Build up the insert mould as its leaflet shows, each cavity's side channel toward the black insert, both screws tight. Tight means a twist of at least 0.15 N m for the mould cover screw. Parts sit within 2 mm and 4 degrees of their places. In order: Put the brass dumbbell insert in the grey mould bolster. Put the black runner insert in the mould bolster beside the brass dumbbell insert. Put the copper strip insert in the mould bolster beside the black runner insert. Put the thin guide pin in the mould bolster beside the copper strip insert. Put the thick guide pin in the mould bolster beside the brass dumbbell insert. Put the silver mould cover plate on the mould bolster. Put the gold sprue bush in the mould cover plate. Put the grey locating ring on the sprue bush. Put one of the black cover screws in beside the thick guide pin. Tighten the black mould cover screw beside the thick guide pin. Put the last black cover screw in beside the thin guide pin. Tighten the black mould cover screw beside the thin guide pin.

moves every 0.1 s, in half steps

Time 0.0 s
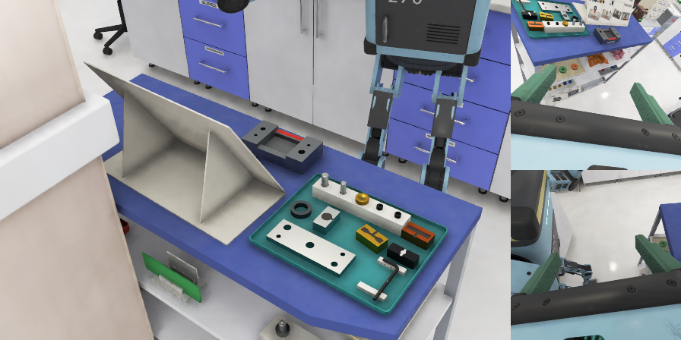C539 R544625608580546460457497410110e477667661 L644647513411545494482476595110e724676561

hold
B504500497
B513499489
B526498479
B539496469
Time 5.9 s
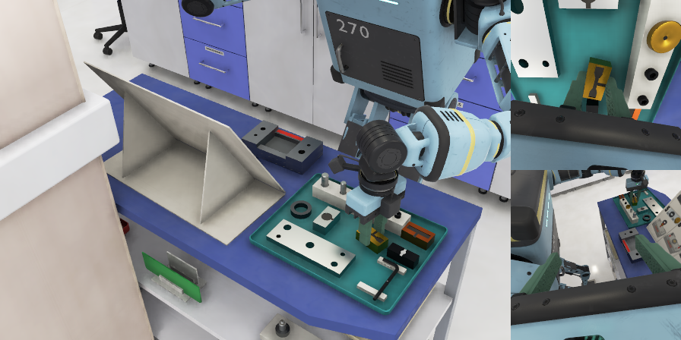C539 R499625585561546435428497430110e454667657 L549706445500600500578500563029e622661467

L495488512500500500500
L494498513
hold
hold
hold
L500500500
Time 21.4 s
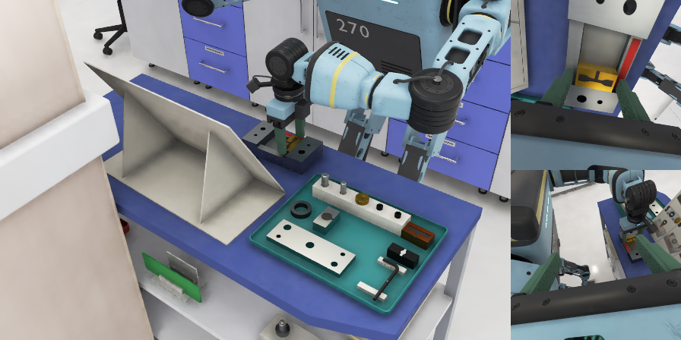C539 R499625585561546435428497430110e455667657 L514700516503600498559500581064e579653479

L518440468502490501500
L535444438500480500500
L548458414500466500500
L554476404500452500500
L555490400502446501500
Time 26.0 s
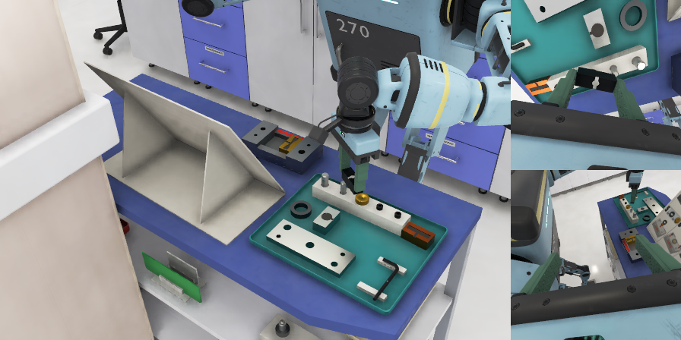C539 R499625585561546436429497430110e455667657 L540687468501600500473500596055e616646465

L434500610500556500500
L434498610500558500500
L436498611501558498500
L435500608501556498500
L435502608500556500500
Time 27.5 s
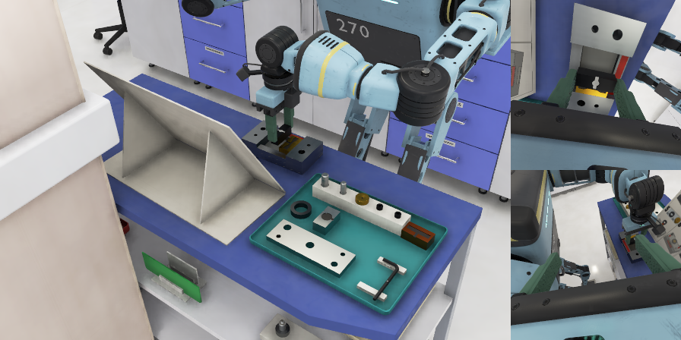C539 R499625585561546435428497430110e455667657 L508697520501600499559500581055e573651483

L500504503500500497500
L500508503
L499508502
L499510502
L502510501
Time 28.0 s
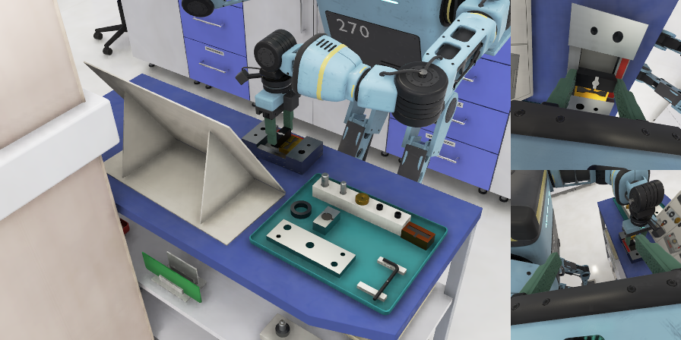C539 R499625585561546435428497430110e455667657 L508699521502600499559500581055e573652483

L502512501
L501510498
L501510498
L503514497
L500500500500500500500
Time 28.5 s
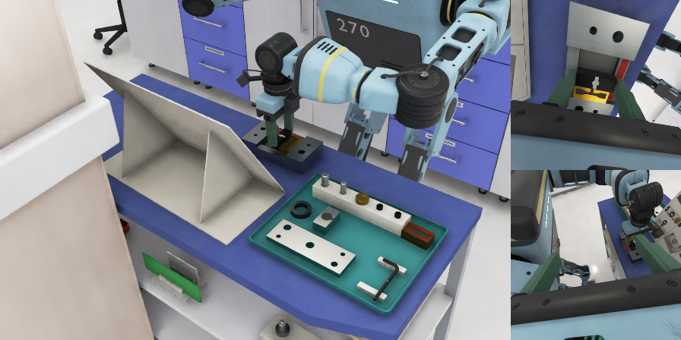C539 R499625585561546435428497430110e455667657 L508700521502600500559499581055e573653483

L501498498
hold
hold
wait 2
L501500498
L500498497
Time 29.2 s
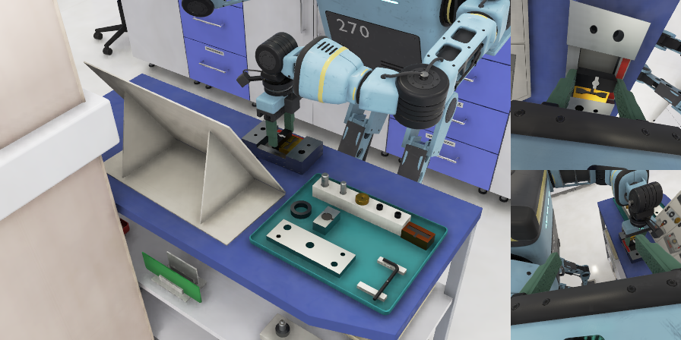C539 R499625585561546435428497430110e455667657 L508700521502600499559499581055e573652483

hold
L498500499
L500502500
L500506500
L501508498
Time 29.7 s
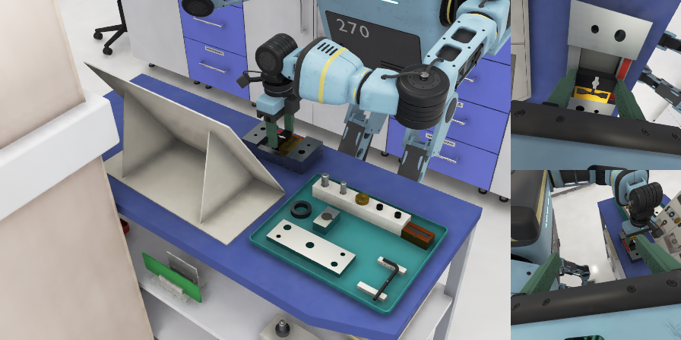C539 R499625585561546435428497430110e455667657 L508701520502600499559499581055e573653483

L503510497
L504510498
L504512498
L503510497498498499500
L503506497
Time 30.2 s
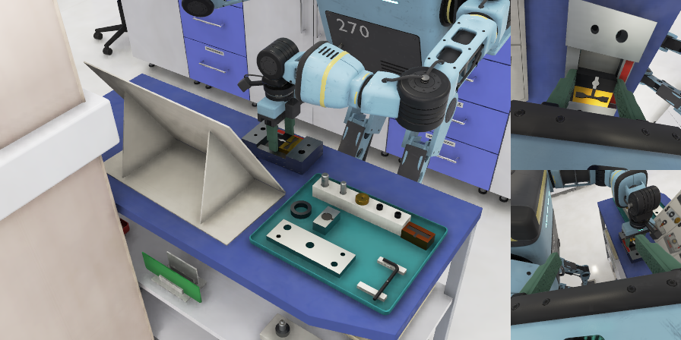C539 R499625585561546435428497430110e455667657 L508703520501600499559500581055e574654483

hold
hold
L503504497498500499514
L501502498500500500510
L501500498
hold
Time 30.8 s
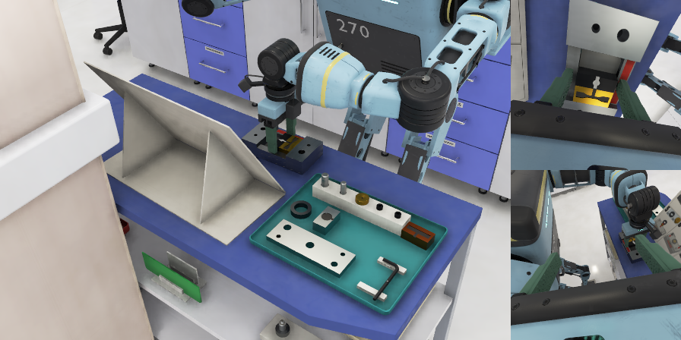C539 R499625585561546435429497430110e455667657 L508703520501600499559500581065e574654482

hold
hold
L501476498
L507452492
L523440470
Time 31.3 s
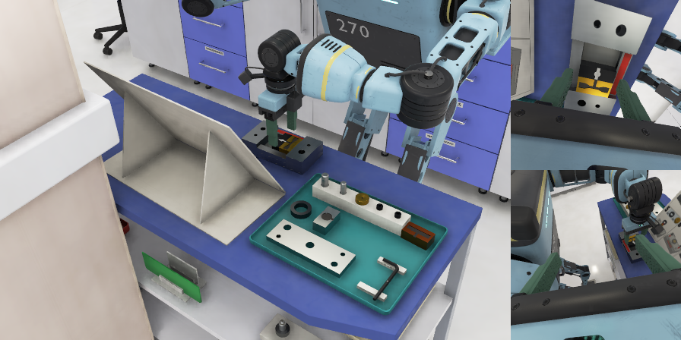C539 R499625585561546435428497430110e455667657 L509698519501600499559500581065e575651482

L544446446
L563460425500502500500
L572476414500504500500
L576488410500504500500
L576496410500504500474
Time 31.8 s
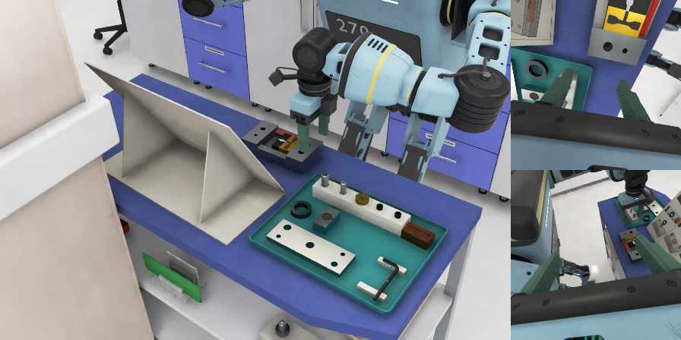C539 R499625585561546435428497430110e455667657 L528689497500600499561501579064e595647470

L576500410500504500500
L576500410501504498500
L576500410500504497500
L574500408498504499500
L574500408500504500500
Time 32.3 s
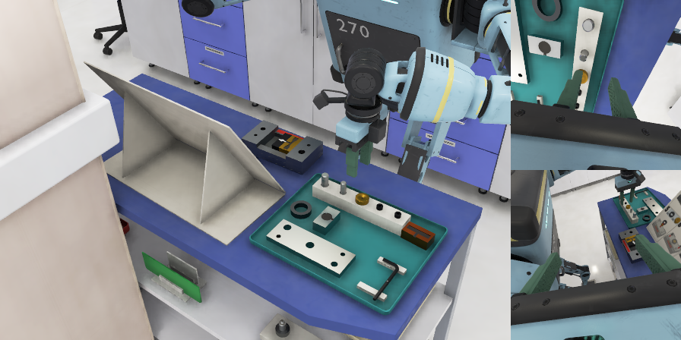C539 R499625585561546435428497430110e455667657 L548689473500600499564500577039e621647465

L576502410500504500500
L574506411500504500500
L574510411498504499500
L569522417498504499500
L560532428
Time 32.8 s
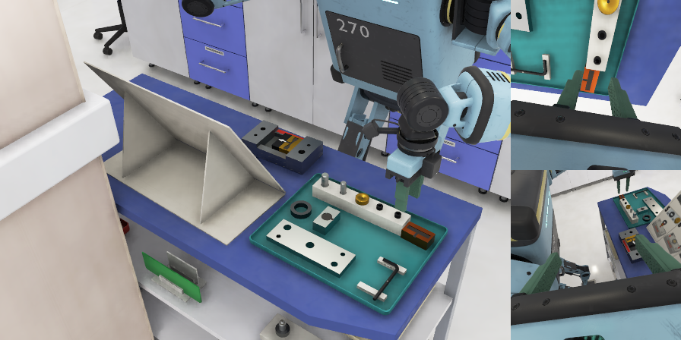C539 R499625585561546435428497430110e455667657 L568692450500600500567500574039e641647467

L539542452
L518540476e515504505
L507526492
hold
hold
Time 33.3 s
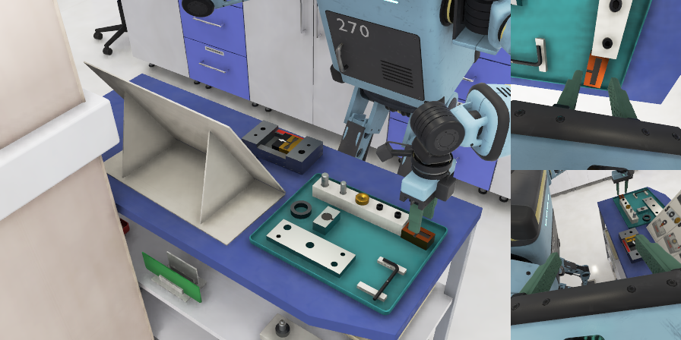C539 R499625585561546435428497430110e455667657 L572699445500600500567500574039e645648468

hold
L497520500
L497538500502502501500
L499540502
L500528500
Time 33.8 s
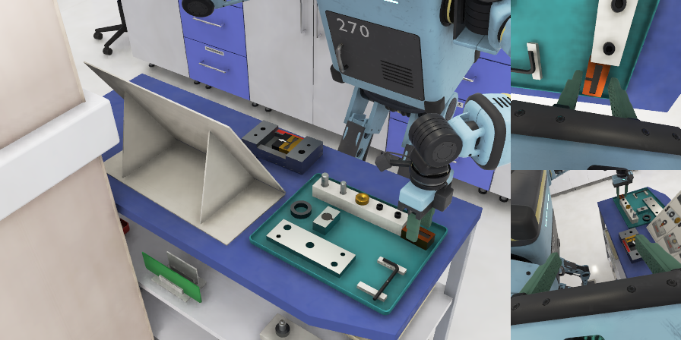C539 R499625585561546435428497430110e455667657 L571705445500600500567500574039e645650468

L500514500
hold
hold
L500502500500500500479
hold
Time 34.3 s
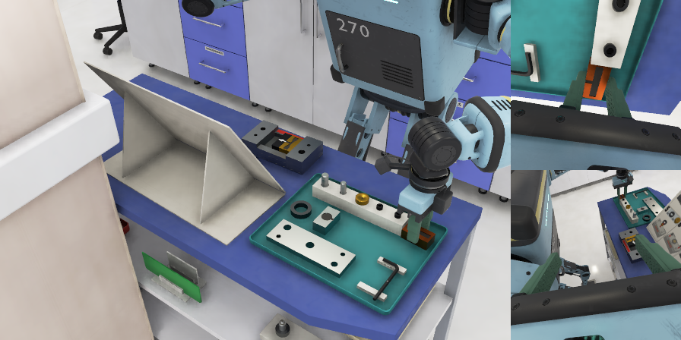C539 R499625585561546435428497430110e455667657 L571707445500600500567500574029e645651468

hold
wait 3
L500486500
L500470500
L494454495
L487450491
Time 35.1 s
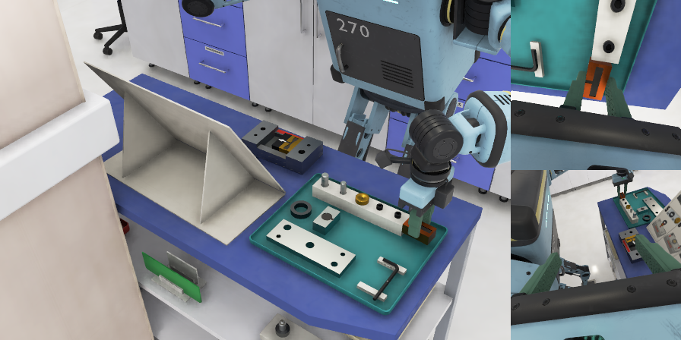C539 R499625585561546435429497430110e455667657 L571702445500600500567500574029e645649468

L469464481
L454490474500498500500
L463520479
L481536489
L495538496
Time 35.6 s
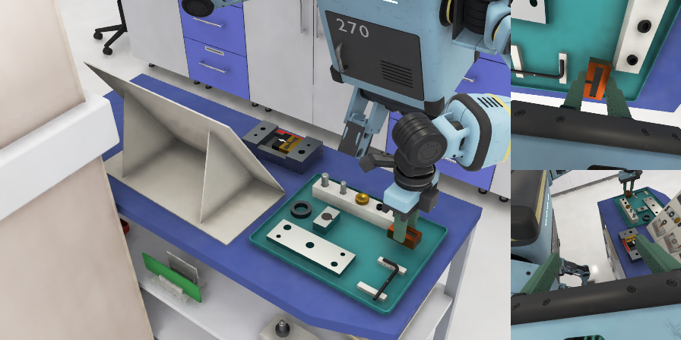C539 R498625585561546435428497430110e455667657 L563701440500600501567499574029e635650466

L501526498
L502512501
L500504500
hold
L500498500
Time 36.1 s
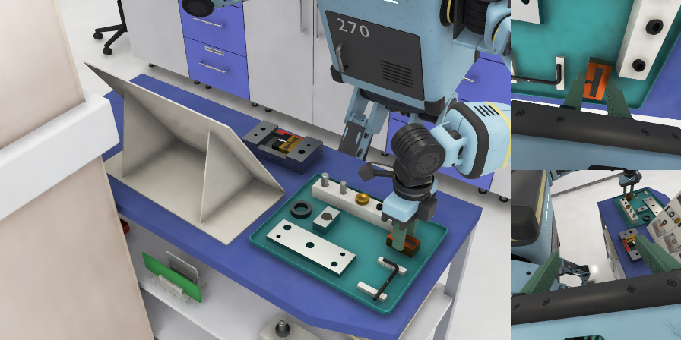C539 R499625585561546435428497430110e455667657 L563705440500600500567500574029e635651466

hold
L500502500
L500508500
L500510500
hold
L500498500
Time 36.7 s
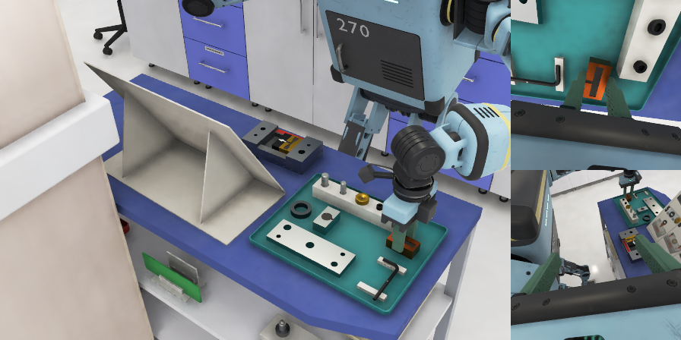C539 R499625585561546435428497430110e455667657 L563707440500600500567500574029e635652466

hold
hold
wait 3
L500500500500500500514
L500500500500500500510
hold
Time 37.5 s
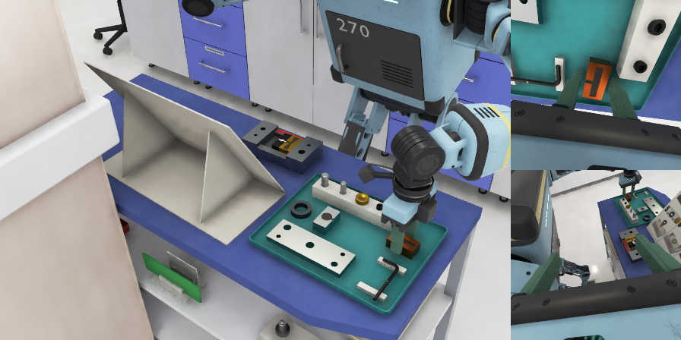C539 R499625585561546435428497430110e455667657 L563706440499600500567500574040e635652466

hold
hold
hold
L499484502500508500500
L500470500500518500500
L500474500498538499500
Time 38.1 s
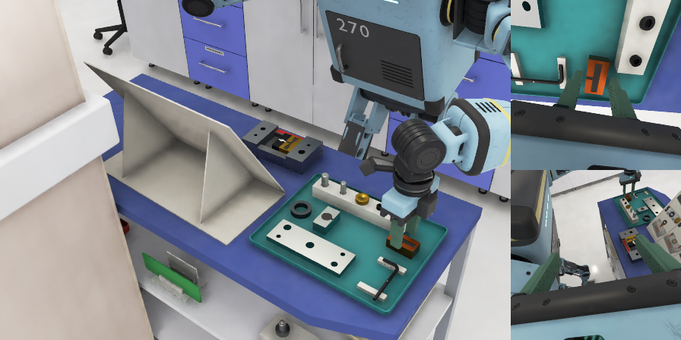C539 R499625585561546435428497430110e455667657 L563702440500600500574500568039e635651466

L502488501498556499500
L500492500500566500500
L501492498500566500500
L500492500498568499500
L500494500498568499526
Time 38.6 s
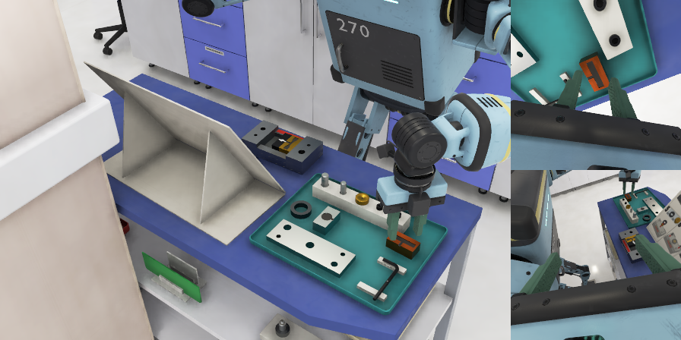C539 R499625585561546435428497430110e455667657 L563700440500600499599500513039e635649466

L500494500501566498500
L500494500501566498500
L500492500500568500500
L500494500498568499500
L501498498498566499500
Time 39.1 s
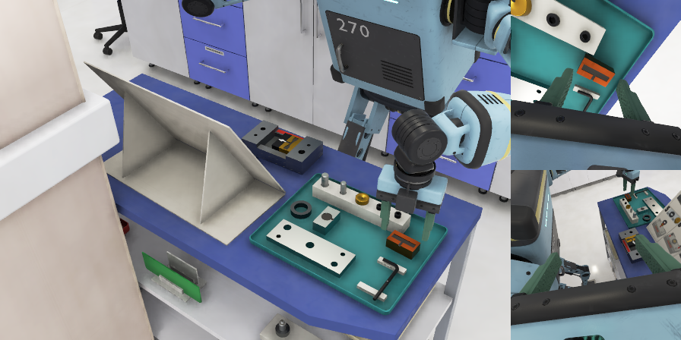C539 R499625585561546435428497430110e455667657 L563699440500600500588500452065e635648466

L500502500500560500500
L500502500500538500500
hold
hold
L501518498
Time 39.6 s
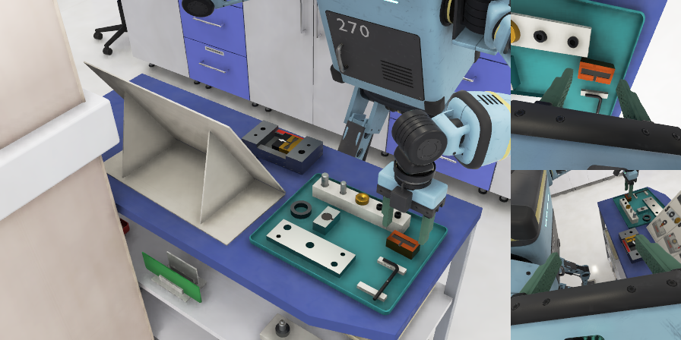C539 R499625585561546435428497430110e455667657 L563699440500600500574500433065e635648466

L501536498
L500538500
L500528500
L500514500
hold
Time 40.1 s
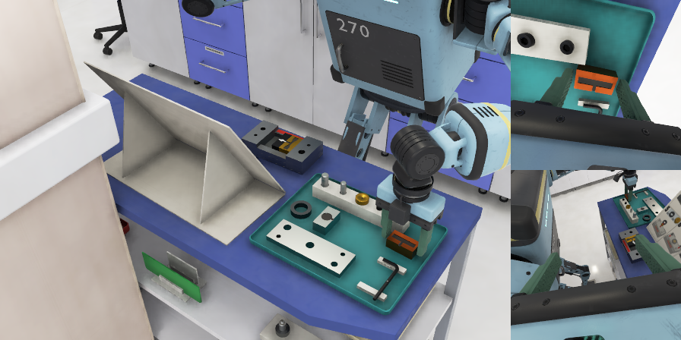C539 R499625585561546435428497430110e455667657 L563706440500600500575500433065e635651466

hold
L500500500500500500479
hold
hold
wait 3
L500474500
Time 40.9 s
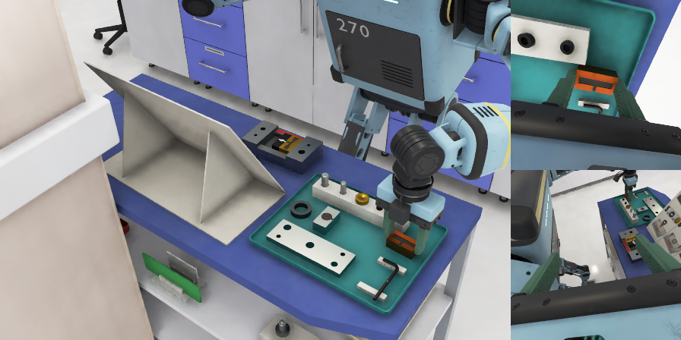C539 R499625585561546435428497430110e455667657 L563707440500600500575500433055e635651466

L497444503502498501500
L482420521502492501500e491464495
L464418548500484500500
L444434576500466500500
L434460594500448500500
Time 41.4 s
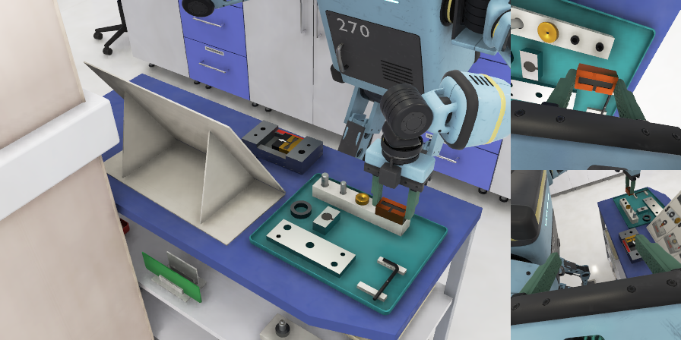C539 R499625585561546435429497430110e455667657 L558690447500600500581500441055e631645465

L429482600500440500500
L427490603502436501500
L425496605502436501500
L427498606500436500500
L428498604500436500500e413500515
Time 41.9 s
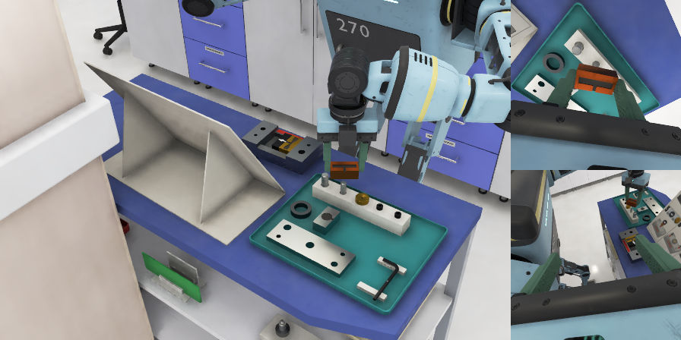C539 R499625585561546436429497430110e455667657 L537687477501600499600499499055e611646466

L427498603502436501500e408498521
L427496603502434501500e404500528
L428498604500434500500e402502537
L428500604500436500500e403500545
L428506604500438500500
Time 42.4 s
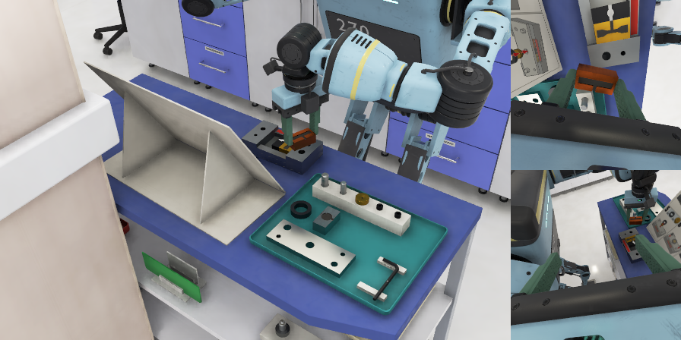C539 R499625585561546435428497430110e455667657 L517687504502600499583499556055e585646475

L430514599500444500500
L438524587500454500500
L460536558502472501500
L479540530500488503500
L495526509
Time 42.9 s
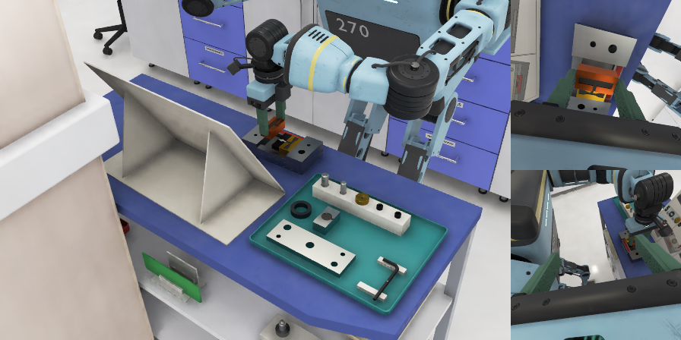C539 R498625585561546435428497430110e455667657 L503695523502600500559499581055e569650486

L499508502500498500500
hold
hold
hold
L502502501500502500500
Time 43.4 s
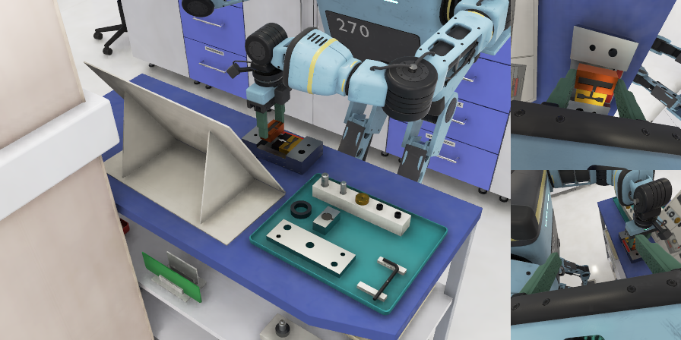C539 R499625585561546435428497430110e455667657 L503696524502600500558499581055e568650487

L502506504
L502510504500502500500
L502510501
L500510500
L500510500
